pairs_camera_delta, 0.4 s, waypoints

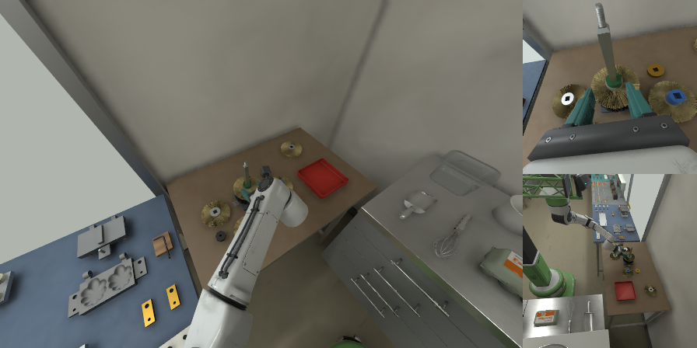R -35 56 638, -47 -14 87, 82 -45 37, 56. Base. Head -31 50. Camera 648, 0 -64 -77

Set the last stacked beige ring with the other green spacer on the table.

position x=-1 y=-18 z=+4 rotation rx=+0.2 ry=+0.0 rz=+0.1 | base forward=+0 left=+0 turn_left=+0.0
